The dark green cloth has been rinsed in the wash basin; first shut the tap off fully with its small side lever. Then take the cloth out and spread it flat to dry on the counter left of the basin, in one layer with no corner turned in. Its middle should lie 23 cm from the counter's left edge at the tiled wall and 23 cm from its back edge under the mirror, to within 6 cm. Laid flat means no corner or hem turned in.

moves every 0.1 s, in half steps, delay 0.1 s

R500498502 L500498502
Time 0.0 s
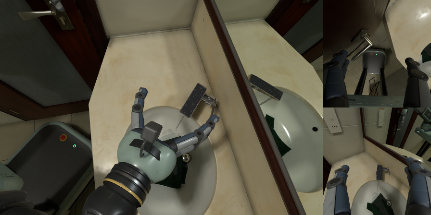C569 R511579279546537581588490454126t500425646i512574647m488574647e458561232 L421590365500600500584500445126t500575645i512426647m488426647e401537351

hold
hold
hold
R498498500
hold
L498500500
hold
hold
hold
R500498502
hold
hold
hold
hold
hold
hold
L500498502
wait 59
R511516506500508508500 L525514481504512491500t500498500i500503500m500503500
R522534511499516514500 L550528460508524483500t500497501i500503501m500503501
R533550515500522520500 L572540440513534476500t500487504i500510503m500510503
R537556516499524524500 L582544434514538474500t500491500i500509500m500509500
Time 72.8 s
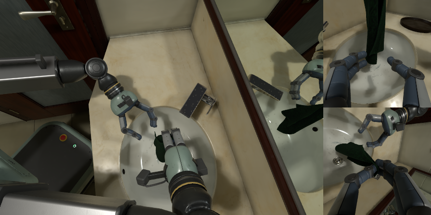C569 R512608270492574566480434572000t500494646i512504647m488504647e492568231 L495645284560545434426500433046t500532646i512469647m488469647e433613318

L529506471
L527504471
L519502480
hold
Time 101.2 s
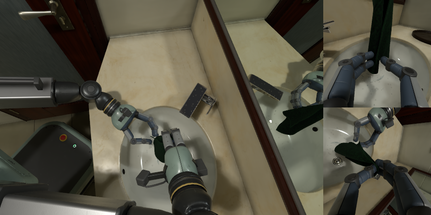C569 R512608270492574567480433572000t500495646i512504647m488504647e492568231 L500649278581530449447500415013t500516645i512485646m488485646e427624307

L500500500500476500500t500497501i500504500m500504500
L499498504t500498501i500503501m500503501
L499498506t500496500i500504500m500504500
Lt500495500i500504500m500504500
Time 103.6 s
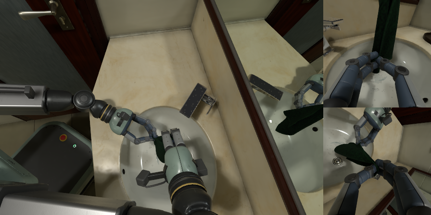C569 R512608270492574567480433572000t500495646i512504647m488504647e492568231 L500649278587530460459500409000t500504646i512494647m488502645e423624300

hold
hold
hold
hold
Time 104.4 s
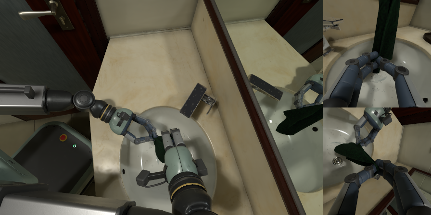C569 R512608270492574567480433572000t500495646i512504647m488504647e492568231 L500649278587530460459500409000t500504646i512494647m488502645e423624300

R495492503502520511500 L467468532515494505500
R495490505505528515500 L456454544523492509500
R494490507506536520500 L450444553528492510500
R494492509506538522500 L449438556530490511500
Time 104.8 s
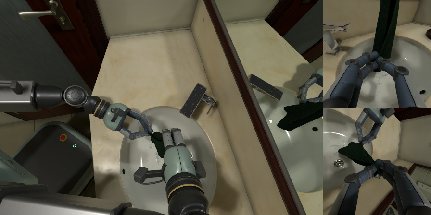C569 R511607270495573568491431572000t500495646i512504647m488504647e490568231 L495644283587535466461506408000t500504646i512494647m488502645e419619301

R495492511506540522500 L453434557530490511500
R495492513506540522500 L457432556530490513500
R494492517507540522500 L463430557530490513500
R492492519507538522500 L465430556532490513500
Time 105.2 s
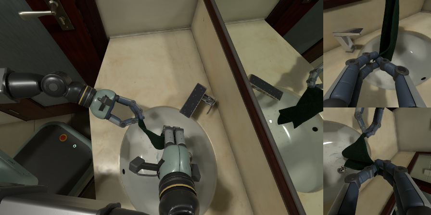C569 R511606272502570571515430569000t500495646i512504647m488504647e486569231 L488635292586546477465520408000t500504646i512494647m488502645e411606302

R494494519507538522500 L470428555532490511500
R491494521506538522500 L474428554532490511500
R493494521506540522500 L478426553530490511500
R491492523506540522500 L480428553530488511500
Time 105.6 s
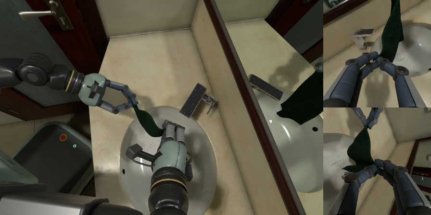C569 R510606275508568573538430561000t500495646i512504647m488504647e481569232 L483624301584554490468533411000t500504645i512494647m488502645e408593303

R493492525507540522500 L483428551530488511500
R493492525507540522500 L485430550532490511500
R492494527506538522500 L488432546530490511500
R493494525506536520500 L491440543528490510500
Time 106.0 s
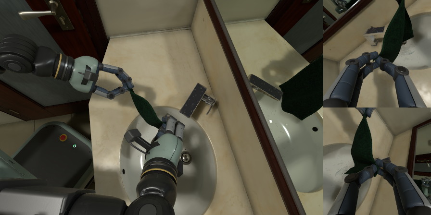C569 R509605278516567572558434548000t500495646i512504647m488504647e476570235 L481613309580559504470546416000t500504645i512495647m488502645e407581303

R493494521505528515500 L494454536523492509500
R495496515504520511500 L496470526517494506500
L499482514
hold
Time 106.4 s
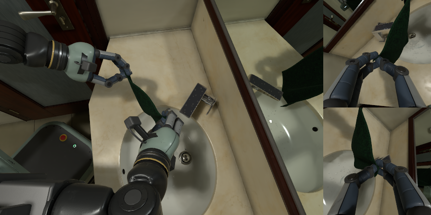C569 R509605281521567571570439536000t500495646i512504647m488504647e472569238 L480606315577562515472555421000t500504645i512495647m488502645e408573302

hold
R498498502500502500500 L498498502
hold
hold
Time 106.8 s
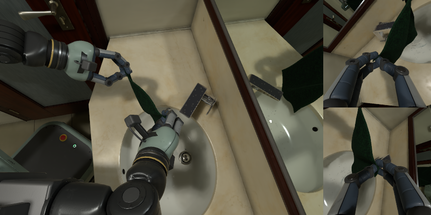C569 R509605281522567571571439535000t500495646i512504647m488504647e471570239 L480606315577562516472556422000t500504645i512495647m488502645e408573302

hold
hold
hold
hold
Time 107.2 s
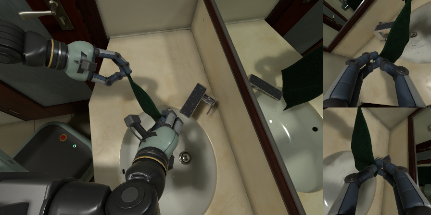C569 R509605281522567571571439535000t500495646i512504647m488504647e471570239 L480606315577562516472556422000t500504645i512495647m488502645e408573302

hold
hold
hold
hold
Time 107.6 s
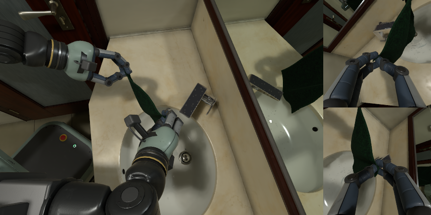C569 R509605281522567571571439535000t500495646i512504647m488504647e471570239 L480606315577562516472556422000t500504645i512495647m488502645e408573302

hold
hold
hold
hold
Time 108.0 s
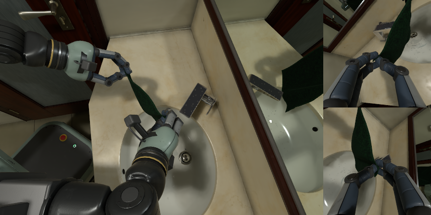C569 R509605281522567571571439535000t500495646i512504647m488504647e471570239 L480606315577562516472556422000t500504645i512495647m488502645e408573302

hold
hold
hold
hold
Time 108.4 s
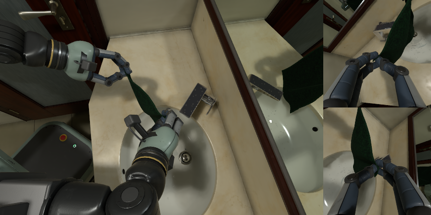C569 R509605281522567571571439535000t500495646i512504647m488504647e471570239 L480606315577562516472556422000t500504645i512495647m488502645e408573302

hold
hold
hold
hold
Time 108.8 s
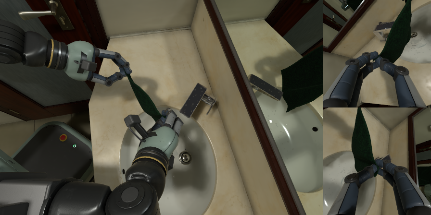C569 R509605281522567571571439535000t500495646i512504647m488504647e471570239 L480606315577562516472556422000t500504645i512495647m488502645e408573302

hold
hold
hold
hold
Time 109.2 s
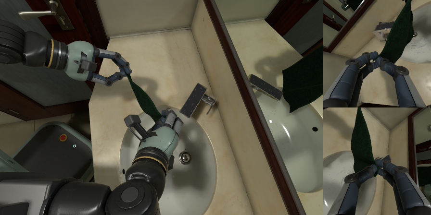C569 R509605281522567571571439535000t500495646i512504647m488504647e471570239 L480606315577562516472556422000t500504645i512495647m488502645e408573302

hold
hold
hold
hold
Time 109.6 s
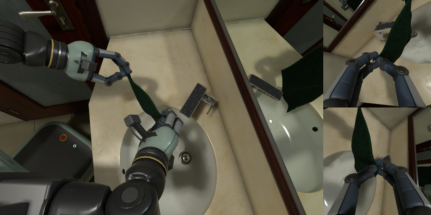C569 R509605281522567571571439535000t500495646i512504647m488504647e471570239 L480606315577562516472556422000t500504645i512495647m488502645e408573302

hold
hold
hold
hold
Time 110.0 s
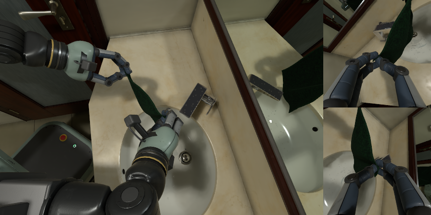C569 R509605281522567571571439535000t500495646i512504647m488504647e471570239 L480606315577562516472556422000t500504645i512495647m488502645e408573302

hold
hold
hold
hold
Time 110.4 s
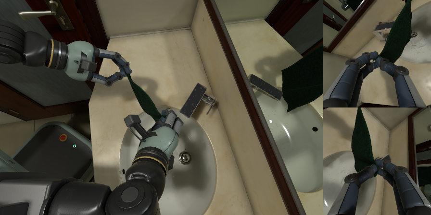C569 R509605281522567571571439535000t500495646i512504647m488504647e471570239 L480606315577562516472556422000t500504645i512495647m488502645e408573302

hold
hold
hold
hold
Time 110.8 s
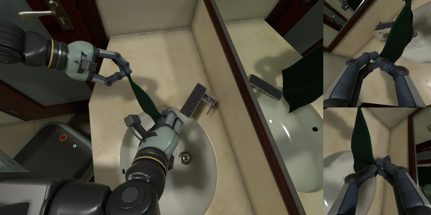C569 R509605281522567571571439535000t500495646i512504647m488504647e471570239 L480606315577562516472556422000t500504645i512495647m488502645e408573302

hold
hold
hold
hold
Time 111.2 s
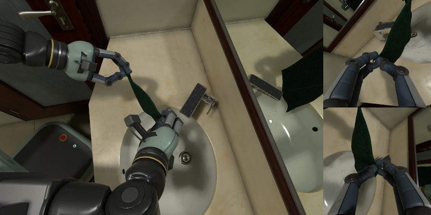C569 R509605281522567571571439535000t500495646i512504647m488504647e471570239 L480606315577562516472556422000t500504645i512495647m488502645e408573302

hold
hold
R499498504 L499498504
R496498509500502500500 L500498510500498498500
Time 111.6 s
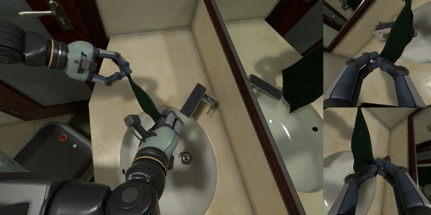C569 R509605281522567571571439535000t500495646i512504647m488504647e471570239 L480606315577562516472556422000t500504645i512495647m488502645e408573302

R492500519502504500500 L497498522501496496500
R488500536502506498500 L497498542501494496500
R488500557504508499500 L495496560501492494500
R487500577504508499500 L497496581501492494500
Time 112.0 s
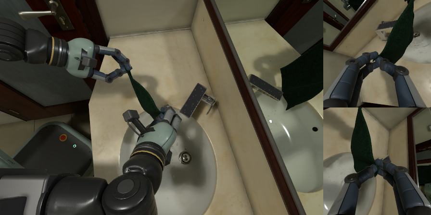C569 R508605285524566571572439533000t500495646i512504647m488504647e469570241 L480606319578560518474556422000t500504645i512495647m488502645e408573303

R490502592504508499500 L497496598501492494500
R495502605502508498500 L502496611501492494500
R502502615502508498500 L509498621501492494500
R512500623503508497500 L519498627502492492500
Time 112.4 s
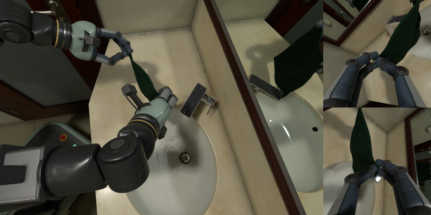C569 R507606299527565571573438529000t500495646i512504647m488504647e466571251 L480605334579558522480558421000t500504645i512495647m488502645e408574313

R522500626505508497500 L529498629502492492500
R536500625505508497500 L542500628504492493500
R547500621504508499500 L553500624504492493500
R559500615504508499500 L564500618504492493500
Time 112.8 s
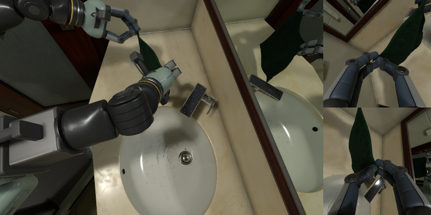C569 R511606319531563571573436524000t500495646i512504647m488504647e468572266 L485605354580554526485559421000t500504645i512495647m488502645e412575327

R568500609505508497500 L572500610504492493500
R572502600505508497500 L578504601504492493500
R575504590505508497500 L578506591504490493500
R571506577505508497500 L577508578502492492500
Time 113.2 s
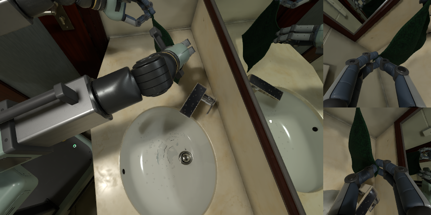C569 R522606335535561571574435520000t500495646i512504647m488504647e477573281 L497606371581551530491561421000t500504645i512495647m488502645e424577341

R566508563505506497500 L569510566502492492500
R554512551 L556514553
R541518538502504498500 L542518540503496497500
R524522522 L524520522
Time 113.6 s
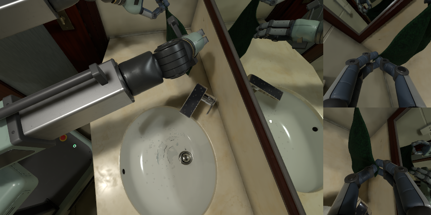C569 R533608346537559571573434517000t500495646i512504647m488504647e486575291 L508608382581548533496562421000t500504645i512495647m488502645e435580350

R507526506500500500500 L505526507500500500500
R488532491 L485532493
R471538481498496502500 L469538483497502503500
R457546472498494502500 L457546474497502505500
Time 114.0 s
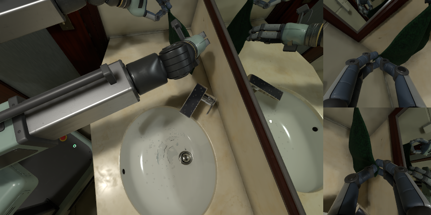C569 R534613347537559571573434516000t500495646i512504647m488504647e489579293 L509612383581548534496562422000t500504645i512495647m488502645e438584352

R450554467496492501500 L448552468496504507500
R443562461496492501500 L443562463496504509500
R440568458495490503500 L437568460496504509500
R434572457495490503500 L434572457496504509500
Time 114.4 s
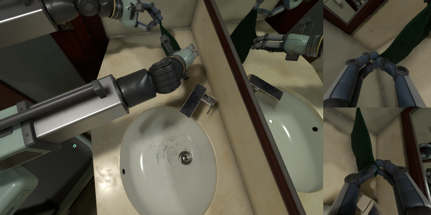C569 R526622342534561571573435520000t500495646i512504647m488504647e483585288 L501621378580552531492560421000t500504645i512495647m488502645e431589348

R430574454495490503500 L430574456496504509500
R426574453495490503500 L426576455498504508500
R425572451495492503500 L424574453498504508500
R425570451495492503500 L422570452498504508500
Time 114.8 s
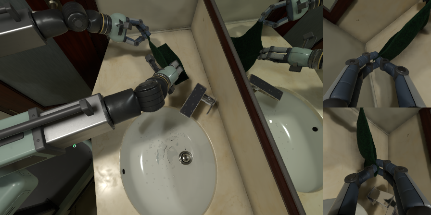C569 R515634334529563572573437526000t500495646i512504647m488504647e475594282 L490634371578556529488559420000t500504645i512495647m488502645e422597343

R425566451496492501500 L422566452496504507500
R427558451494492501500 L426560453
R430552454496492501500 L430556456497504505500
R436546457495492503500 L435548459497504505500
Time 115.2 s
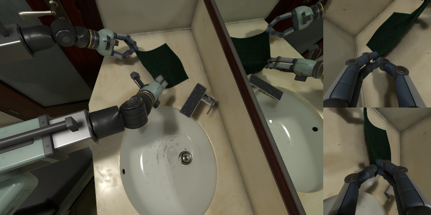C569 R504645327526565571572438530000t500495646i512504647m488504647e465602275 L478644363576559527484557420000t500504645i512495647m488502645e411605337

R441540461495492503500 L439544462496504507500
R448534466495492503500 L446536468
R455528470496492501500 L453532471499502506500
R464524476496492501500 L464526478499502506500
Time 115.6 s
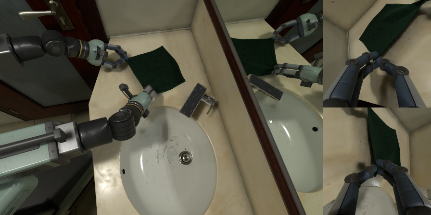C569 R494651321522567571571439535000t500495646i512504647m488504647e458606269 L469652357575561524481556419000t500504645i512495647m488502645e402609332

R471518481494492501500 L471520483499504506500
R480512488494492501500 L480514489499504506500
R487506493 L485510493
R495502497498496502500 L493504496497502503500
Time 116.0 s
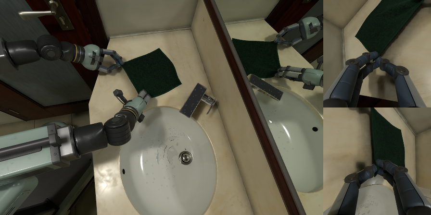C569 R490655318519569570570440539000t500495646i512504647m488504647e455608267 L465655355574564523478555419000t500504645i512495647m488502645e397611330

L496502499
hold
R498498500 L500498502500500500500
hold
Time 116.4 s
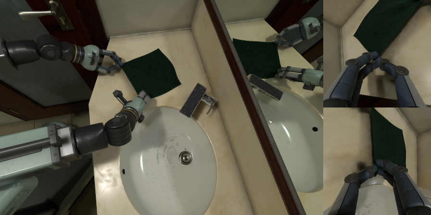C569 R490655317518569570570441541000t500495646i512504647m488504647e455608267 L464656354573565522477553419000t500504645i512495647m488502645e397611330

hold
L498498500
hold
hold
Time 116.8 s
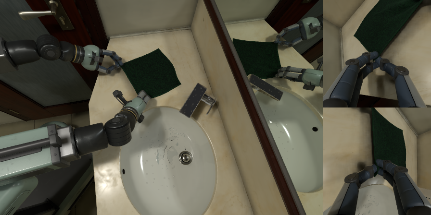C569 R489655317518569570570441541000t500495646i512504647m488504647e455608267 L464656354573565522477554419000t500504645i512495647m488502645e397611330

L498500500
hold
hold
hold
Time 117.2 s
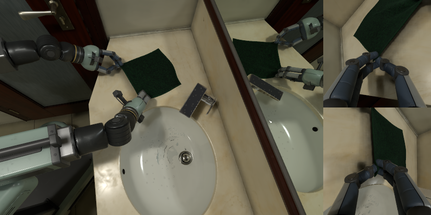C569 R489655317518569570570441541000t500495646i512504647m488504647e455608267 L464656354573565522477554419000t500504645i512495647m488502645e397611330

R502496502t500527483 L500496502t500473483i500524487
R503494503t500520488i500484491m500484491 L501494504t500480488i500518490m500511493
R505494503t500503496i500499497m500499497 L501494506t500498496i500503496m500495499
R504494501500498500500t500496499i500504499m500504499 L498494508t500505500i500498499m500491501
